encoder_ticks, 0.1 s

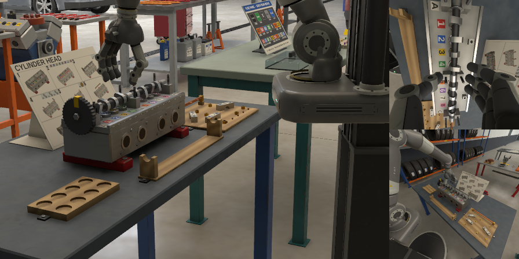R joints 5 24 -14 101 -8 56 -10, 609 -164 244, 12 -5 -99, 89 -44 13, 52, tips 0 -38 176, 30 37 178, 0 37 178, -30 38 178. Torso joints 806. Base. Camera 327 1646 614, 3 -96 -29, -100 -3 -1
2102,2324,1887,3200,1954,2682,1933,52,0,-38,176,30,37,178,0,37,178,-30,38,178,806,0,0,2048

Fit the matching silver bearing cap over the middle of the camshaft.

2123,2310,1883,3210,1953,2689,1904,52,0,-38,176,30,37,178,0,36,178,-30,38,178,806,0,0,2048
